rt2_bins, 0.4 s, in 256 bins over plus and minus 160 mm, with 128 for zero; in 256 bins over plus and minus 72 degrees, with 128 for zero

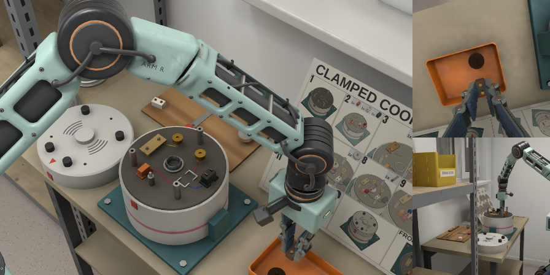R 524 -262 795, 0 0 -100, -12 99 0, 16. Base. Camera 43 -602 1754, 42 51 -75, 76 -65 -2

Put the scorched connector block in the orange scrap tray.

0 127 127 123 128 128 128 255 128 128 128
